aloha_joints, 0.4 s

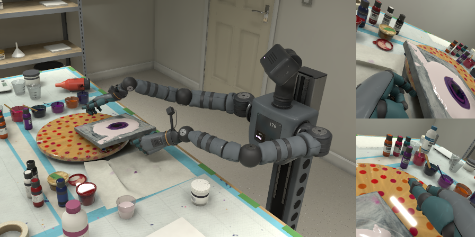R joints 81 59 -48 47 42 -67 50, 564 -585 79, 32 3 -95, 46 -88 13, 0, tips 64 96 79, 23 81 105, 5 84 111, -13 79 106, -31 69 91. L joints 87 -14 -89 60 49 -31 122, 500 -329 80, -8 -90 -43, -99 3 13, 37, tips 16 -11 124, 15 -83 125, 6 -44 74, -10 -40 66, -22 -39 60. Torso joints 543. Camera 1196 814 873, -54 -70 -46, -80 60 4
[1.516, -0.249, -1.556, 1.042, 0.864, -0.544, 2.122, 0.39, 0.016, -0.011, 0.124, 0.015, -0.083, 0.125, 0.006, -0.044, 0.074, -0.010, -0.040, 0.066, -0.022, -0.039, 0.060, 1.408, 1.027, -0.844, 0.825, 0.739, -1.172, 0.865, 0.00, 0.064, 0.096, 0.079, 0.023, 0.081, 0.105, 0.005, 0.084, 0.111, -0.013, 0.079, 0.106, -0.031, 0.069, 0.091, 0.543]

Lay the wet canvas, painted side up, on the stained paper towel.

[1.509, -0.260, -1.597, 1.061, 0.777, -0.612, 2.137, 0.40, 0.017, -0.010, 0.125, 0.015, -0.083, 0.125, 0.006, -0.044, 0.074, -0.010, -0.040, 0.066, -0.021, -0.039, 0.059, 1.397, 0.924, -0.987, 0.870, 0.453, -1.285, 1.039, 0.00, 0.065, 0.096, 0.079, 0.023, 0.081, 0.105, 0.005, 0.085, 0.111, -0.013, 0.079, 0.105, -0.031, 0.069, 0.091, 0.543]
